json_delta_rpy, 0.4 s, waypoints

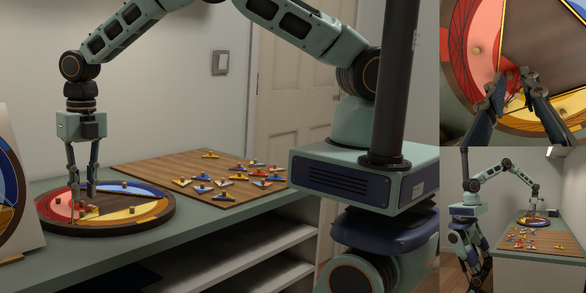R 514 363 62, 0 0 -100, -13 -99 0, 24. Base. Camera -410 918 410, 66 -72 -22, -73 -68 4

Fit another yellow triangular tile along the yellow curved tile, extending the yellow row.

{"arm": {"position": {"x": 39.3, "y": -135.5, "z": 22.0}, "rotation": {"roll": -0.1, "pitch": -1.3, "yaw": 11.1}}, "base": {"forward": 0.0, "left": 0.2, "turn_left": 0.0}}
